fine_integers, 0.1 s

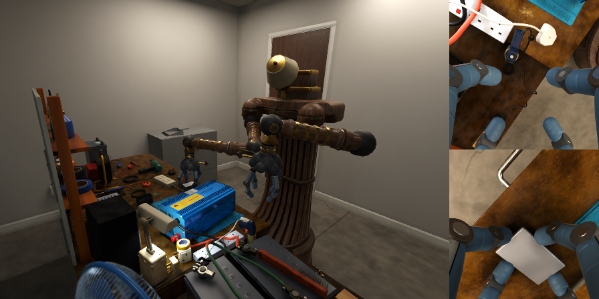R 629 -257 17, 0 0 -100, 100 0 0, 76, tips 0 -34 178, 32 0 178, 0 62 178, -32 -1 178. L 682 404 232, -2 -11 -99, -22 -97 11, 82, tips 0 51 179, 51 0 179, 0 -51 179, -51 0 179. Camera 1349 966 663, -61 -74 -28, -77 64 0
62946,-25712,1746,-22206,-22215,-59,7605,0,-3409,17807,3171,-39,17820,-39,6156,17809,-3188,-97,17802,68166,40427,23189,30162,-3382,-62,8244,0,5094,17889,5132,7,17864,-7,-5110,17898,-5139,-11,17932

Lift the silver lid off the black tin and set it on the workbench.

62929,-25722,1692,-22108,-22312,-36,6137,0,-3109,17657,2571,-89,17570,-39,5606,17709,-2588,-147,17552,68178,40422,23185,30165,-3382,-65,8250,0,5096,17914,5097,14,17855,-1,-5166,17908,-5128,-3,17938
